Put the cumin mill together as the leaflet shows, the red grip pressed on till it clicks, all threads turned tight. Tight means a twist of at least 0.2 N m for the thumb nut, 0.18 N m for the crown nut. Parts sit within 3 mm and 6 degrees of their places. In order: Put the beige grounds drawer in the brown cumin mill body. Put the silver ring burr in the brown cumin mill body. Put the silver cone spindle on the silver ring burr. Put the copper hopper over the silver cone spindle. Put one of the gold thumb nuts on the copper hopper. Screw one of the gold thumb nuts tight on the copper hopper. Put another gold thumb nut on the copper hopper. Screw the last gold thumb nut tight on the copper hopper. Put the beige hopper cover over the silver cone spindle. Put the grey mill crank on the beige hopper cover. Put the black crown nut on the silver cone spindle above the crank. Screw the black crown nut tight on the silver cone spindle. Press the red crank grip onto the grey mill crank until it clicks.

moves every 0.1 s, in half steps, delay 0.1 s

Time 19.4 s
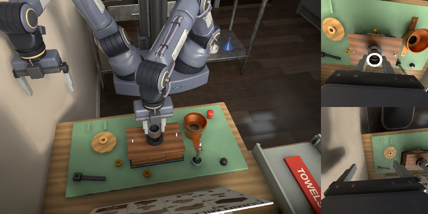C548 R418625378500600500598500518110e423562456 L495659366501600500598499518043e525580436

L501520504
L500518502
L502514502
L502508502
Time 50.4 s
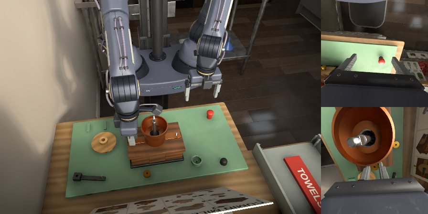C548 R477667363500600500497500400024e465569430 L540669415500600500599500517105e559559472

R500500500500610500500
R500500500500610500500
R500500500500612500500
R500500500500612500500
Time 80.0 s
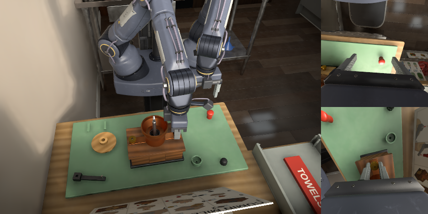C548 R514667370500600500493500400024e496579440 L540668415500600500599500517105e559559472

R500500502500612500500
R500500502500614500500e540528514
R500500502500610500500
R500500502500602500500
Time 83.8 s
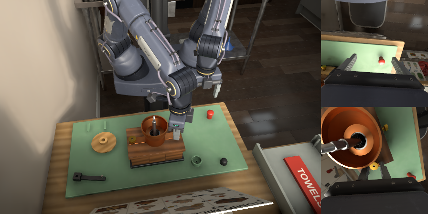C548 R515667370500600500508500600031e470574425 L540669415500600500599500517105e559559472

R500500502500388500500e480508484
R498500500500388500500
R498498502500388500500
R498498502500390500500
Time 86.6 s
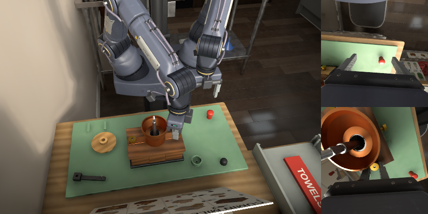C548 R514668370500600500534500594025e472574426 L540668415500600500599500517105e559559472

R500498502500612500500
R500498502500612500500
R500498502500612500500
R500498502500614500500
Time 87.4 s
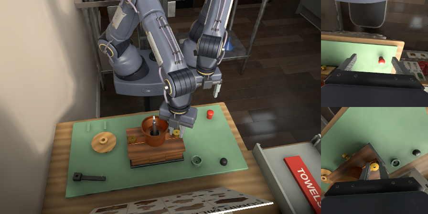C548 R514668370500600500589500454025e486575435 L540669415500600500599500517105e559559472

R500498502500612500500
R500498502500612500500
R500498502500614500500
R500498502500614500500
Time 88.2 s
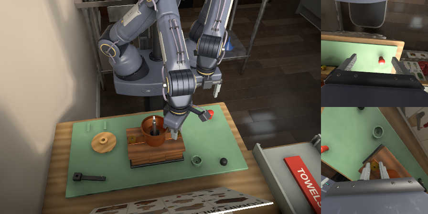C548 R514668370500600500442500418025e502582443 L540668415500600500599500517105e559559472

R500498502500606500500
R500498502500564500500
R500498502500522500500
hold
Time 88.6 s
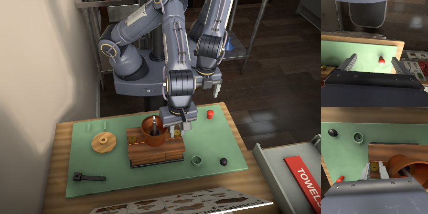C548 R514668370500600500403500475025e508587445 L540669415500600500599500517105e559559472

hold
R500498502500498500510
R500498502500498500506
hold
hold
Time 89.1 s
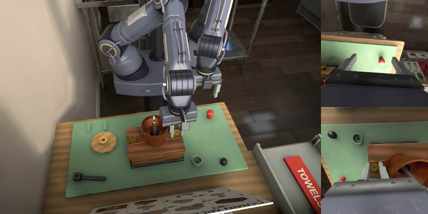C548 R514668370500600500403500476030e508587445 L540669415500600500599500517105e559559472

R497500503500474500500
R499500504500428500500e484488493
R500500502500396500500
R498498500500386500500
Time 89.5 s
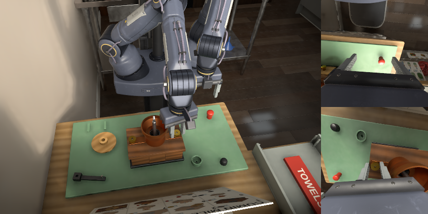C548 R515668370500600500412500452031e506585444 L540669415500600500599500517105e559559472

R498498502500386500500
R498498502500386500500
R498498502500386500500
R498498502500386500500e468484483
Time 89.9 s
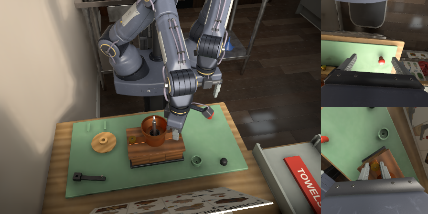C548 R515668370500600500479500402031e498580441 L540669415500600500599500517105e559559472

R498500502500388500500
R498498500500384500500
R498498500500386500500
R498498502500388500500
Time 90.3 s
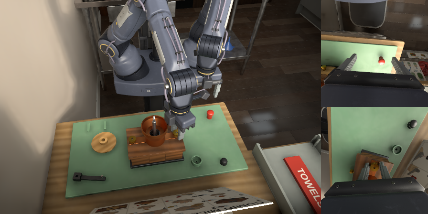C548 R515668370500600500562500421031e490576437 L540669415500600500599500517105e559559472

R498498502502386500500e469494480
R498500502502384500500
R500500502500388500500
R498498502500386500500
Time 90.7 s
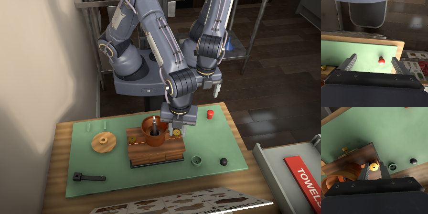C548 R515668370500600500600500496031e483574433 L540669415500600500599500517105e559559472

R498498502500384500500
R500498500500386498500
R500498500500386498500
R498498502500384500500e476504483
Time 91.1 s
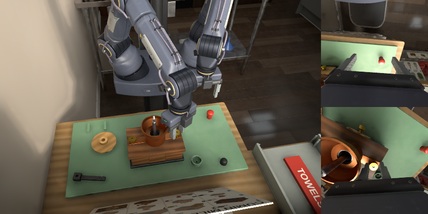C548 R515668370500600500568500573031e475574428 L540669415500600500599500517105e559559472

R498498502500386500500
R500498502500386500500
R498500502500388500500
R498500502500388500500
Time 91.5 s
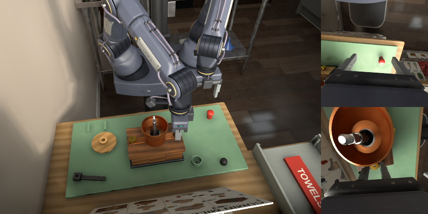C548 R515668370500600500486500599031e469575424 L540669415500600500599500517105e559559472

R498498502500386500500
R498498502500388500500
R498498502500386498500
R498500502500386498500
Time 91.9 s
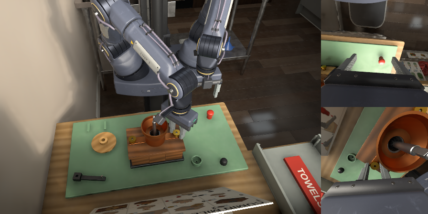C548 R515668370500600500416499554031e463577419 L540669415500600500599500517105e559559472

R498500500500386500500e482510483
R498500500500386500500
R498498500500412500469
R497498503500456500500
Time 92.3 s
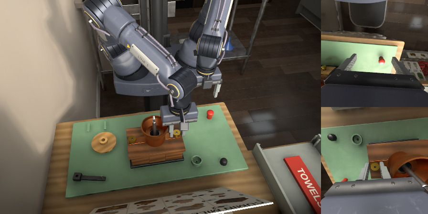C548 R514668370500600500404500472031e458579415 L540668415500600500599500517105e559559472

R498498502
hold
hold
hold
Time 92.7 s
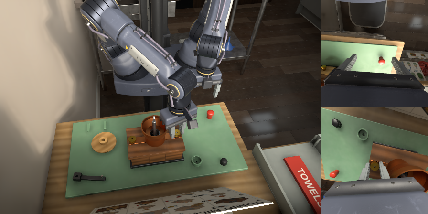C548 R514668370500600500411500454025e457580414 L540669415500600500599500517105e559559472

R500498502500526500500
R500498502500570500500
R500498502500600500500
R500498502498610500500
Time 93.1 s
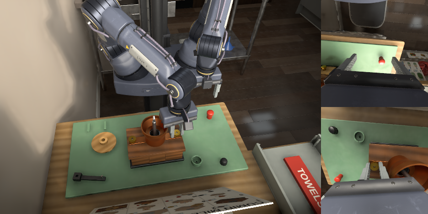C548 R514668370500600500403500476024e458579415 L540669415500600500599500517105e559559472

R500498502498610500500
R500498502500612500500
R500498502500610500500
R500498502500612500500e531492522
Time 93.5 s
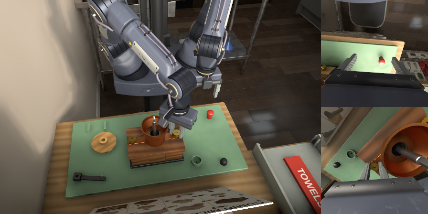C548 R514668370500600500417500556024e463577419 L540669415500600500599500517105e559559472

R500498502500608500500
R500498502500610500500
R500498502500610500500
R500498502500612500500
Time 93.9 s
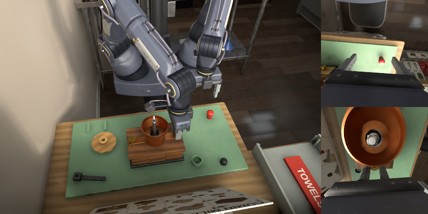C548 R514668370500600500486500599024e469575424 L540668415500600500599500517105e559559472

R500498502500610500500
R500498502500612500500
R500498502500610500500
R500498502500612500500e539502520
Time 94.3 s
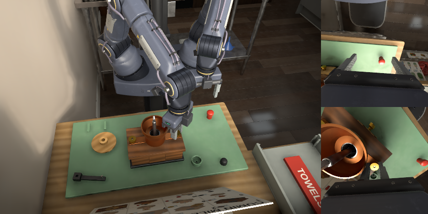C548 R514668370500600500564500577024e474574428 L540668415500600500599500517105e559559472

R500498502500608500500
R500498502500610500500
R500498502500608500500
R500498502500610500500
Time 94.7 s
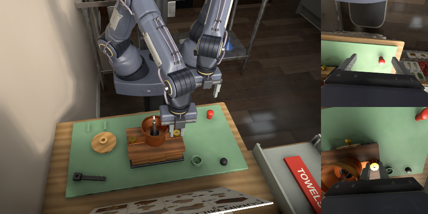C548 R514668370500600500600500502024e482574432 L540668415500600500599500517105e559559472

R500498502500610500500
R500498502500610500500
R500498502500610500500e543516517
R500498502500610500500
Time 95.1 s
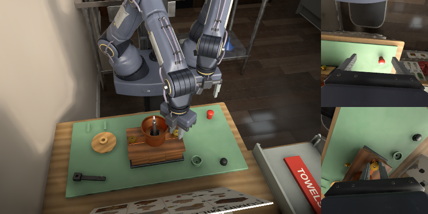C548 R514668370500600500569500427024e489576436 L540669415500600500599500517105e559559472

R500498502500610500500
R500498502500612500500
R500498502500608500500
R500498502500608500500
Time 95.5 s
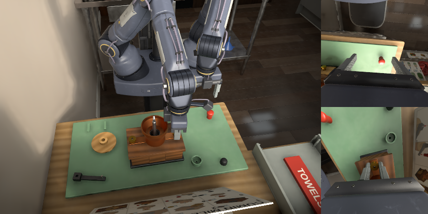C548 R514668370500600500491500400024e497579441 L540669415500600500599500517105e559559472

R500498502500592500500
R500498502500562500500e524518507
R500498502500534500500
hold
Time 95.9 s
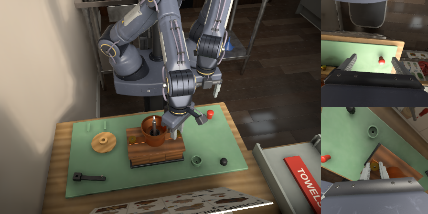C548 R514668370500600500433500426025e503583443 L540669415500600500599500517105e559559472

R499498504500506500500
hold
hold
R499498504500524500500
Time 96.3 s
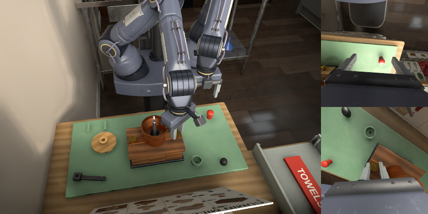C548 R514668369500600500429500430025e504584443 L540669415500600500599500517105e559559472

R499498504500544500500
R499498504502532500500
R499498504502512500500
hold
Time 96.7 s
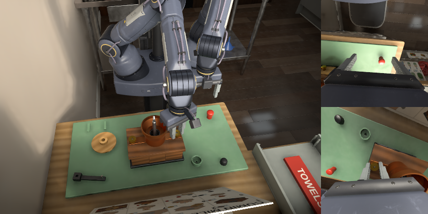C548 R514668369500600500416500446025e506585444 L540669415500600500599500517105e559559472

hold
R499498504500524500500
R499498504500544500500
R499500504502532500500
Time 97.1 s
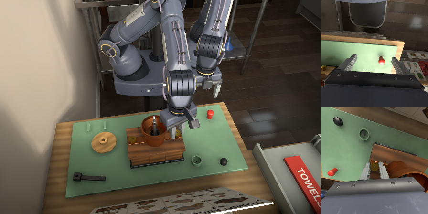C548 R514668369500600500412500453024e506585444 L540669415500600500599500517105e559559472

hold
R499500504500504500500
hold
hold
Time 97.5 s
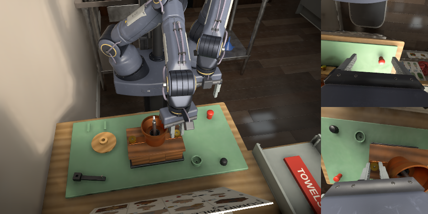C548 R514668369500600500407500464024e507586444 L540669415500600500599500517105e559559472

R499500504502502500510
R499500504502502500507
hold
R499500504500502500500
hold
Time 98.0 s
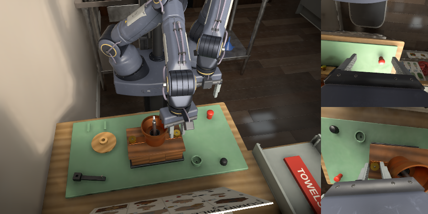C548 R514668370500600500406500465034e507586444 L540669415500600500599500517105e559559472

hold
hold
hold
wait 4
R496478501
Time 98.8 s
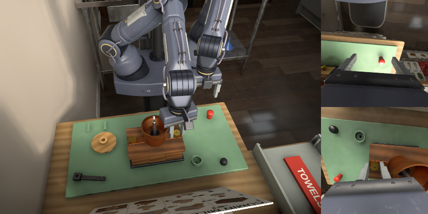C548 R514668370500600500406500466031e507586445 L540669415500600500599500517105e559559472

R498454500
R498428502
R497408503500500500517
R492398502500498500500e479476509
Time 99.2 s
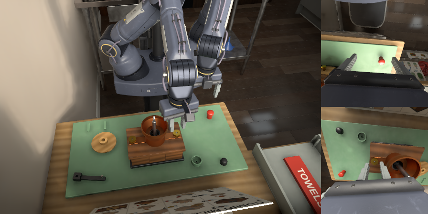C548 R514656370500600500406500466031e505583446 L540669415500600500599500517105e559559472

R484402503500496500500
R462422504500488500500
R438444505500482500500
R420472507502476500500
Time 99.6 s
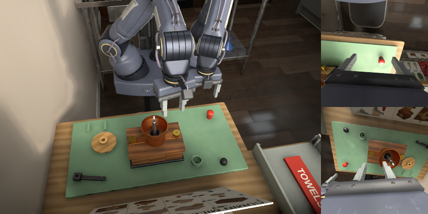C548 R508637370500600499408500460048e499577448 L540669415500600500599500517105e559559472

R408498508500472500500
R403518507500472500500
R406530508500474502500
R411540507500474502500
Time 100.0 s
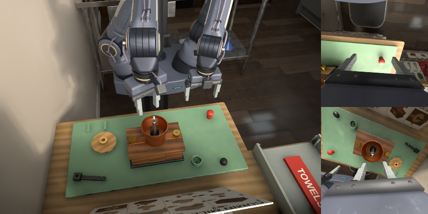C548 R488638371500600500418500442048e488570449 L540669415500600500599500517105e559559472

R413546507500474500500
R418550508500476500500
R420556507500476500500
R424562506498476500500
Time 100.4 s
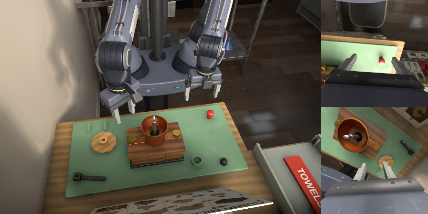C548 R470649372500600500431500428048e480566447 L540668415500600500599500517105e559559472

R426566506498478500500e475504471
R432570507500480500500
R438574507500482500500
R450574507500486500500
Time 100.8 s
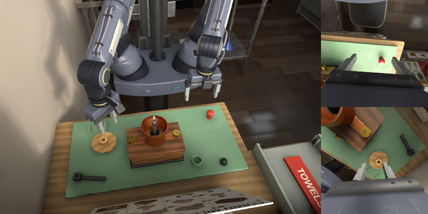C548 R454665373500600500444500417048e473567440 L540669415500600500599500517105e559559472

R462574504500490500500
R478558503498494500500
R490538502
R498518502
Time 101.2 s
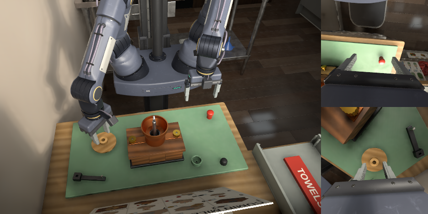C548 R447679373500600500450500413048e469570430 L540669415500600500599500517105e559559472

R500504502500500500500
R500498502
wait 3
R502498502
hold
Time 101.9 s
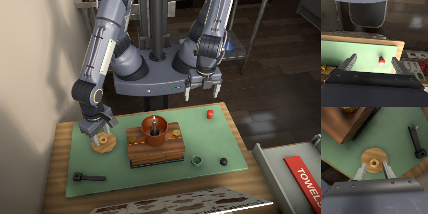C548 R447680373500600500450500413048e469571429 L540669415500600500599500517105e559559472

hold
R500498502
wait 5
R500508502
R500520502
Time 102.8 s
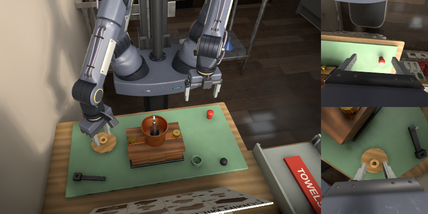C548 R447680373500600500450500413048e469571429 L540669415500600500599500517105e559559472

R498522502
R498518502
R500508502
hold
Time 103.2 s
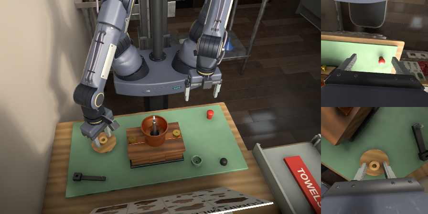C548 R447685373500600500450500413048e470573427 L540669415500600500599500517105e559559472

hold
R500498502500500500460
R500498502500500500460
R500500502500500500460
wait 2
R500498502500500500466
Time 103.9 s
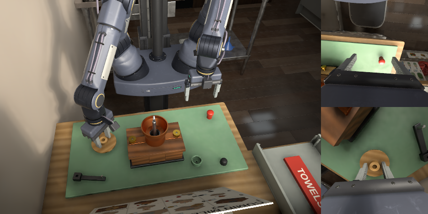C548 R447685373500600500450500413034e470573426 L540669415500600500599500517105e559559472

hold
hold
R498498500
hold
hold
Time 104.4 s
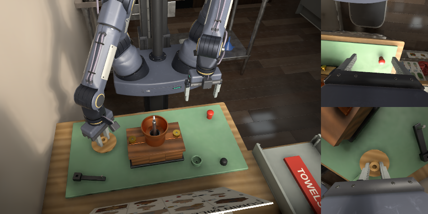C548 R447685373500600500450500413028e470573426 L540669415500600500599500517105e559559472

R500498502
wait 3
R500478502 L505502485500492500460
R504454501 L511504465500482500460
R512428499 L516506443500470500460
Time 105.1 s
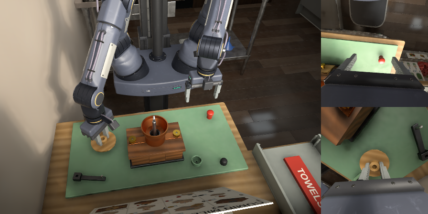C548 R447682373500600500450500414028e470572427 L540669413500600500598500521105e559559471

R520412500 L519506426498462500500
R530406498 L521506418498458500500
R540406495 L522506413500456498460
R550410495 L522506413500458498464
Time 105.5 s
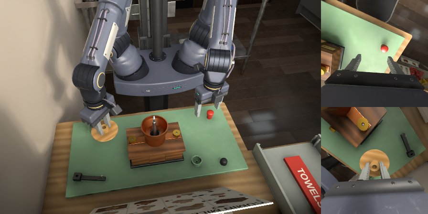C548 R453663373500600500450500413028e470567438 L545670396500600500587500549071e554563459

R556416494 L521506418498458500500
R562422493 L521506418498458500500
R568422491 L522508413498456500500
R572430492 L522512415498458500500
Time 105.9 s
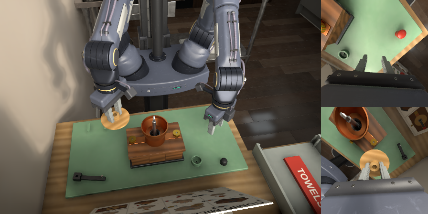C548 R466645371500600500450500413028e473564445 L550672377500600501567499574043e549570444

R578436491 L521514420498458500500
R584444490 L519522426500462500500
R588454489 L516528435500468500500
R580476491 L511530459498480498500
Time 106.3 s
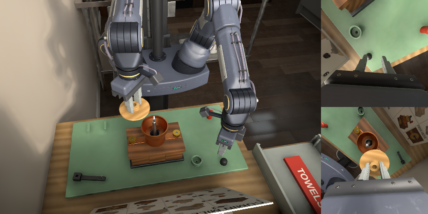C548 R483631368500600500450500413028e478566447 L554677359500600501541499591043e546581430

R564498494 L506528482498490498500
R540516497e528518490 L501514496498496500500
R518524498 L500504500
R506516501
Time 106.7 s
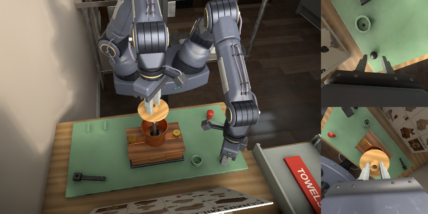C548 R495632367500600500450500413028e485569445 L556681355500600500534500594043e546588425

L498498502
hold
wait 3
R497500503
hold
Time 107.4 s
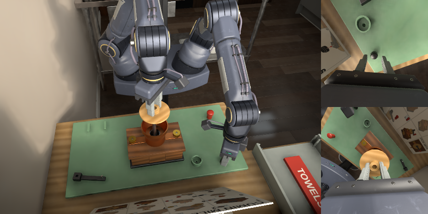C548 R496634367500600500450500413028e486570445 L556681355500600500535500594043e546588425

hold
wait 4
R498510502
R498522502
R498526502
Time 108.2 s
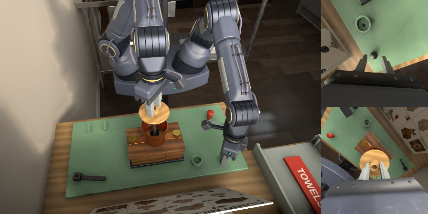C548 R495635367500600500450500413028e486570445 L556681355500600500535500594043e546588425

R500526502
R500526502
R498526502
R498524502
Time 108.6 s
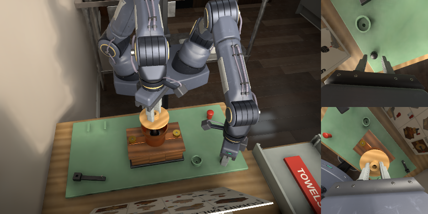C548 R495641367500600500450500413028e487571444 L556681355500600500535500594043e546588425

R500522502
R498512502
R498502502
hold
